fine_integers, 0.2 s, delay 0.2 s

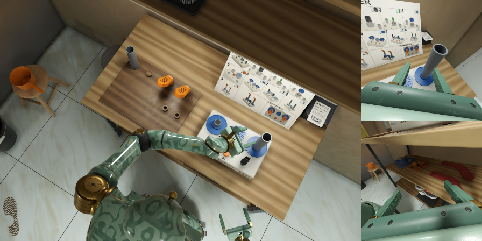R 287 -258 702, 68 64 -37, 70 -71 5, 110. L 566 -127 1022, 69 -50 -52, -59 -81 0, 57. Base. Camera 144 -47 2266, 26 15 -95, 51 -86 0
28684,-25836,70168,-21397,-9139,-14751,11000,56553,-12746,102188,23821,-7717,13378,5684,0,0,0

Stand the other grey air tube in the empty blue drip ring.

28683,-25806,70176,-21406,-9144,-14752,11000,56341,-2520,101912,24696,-6279,13843,5684,3,-11,-4
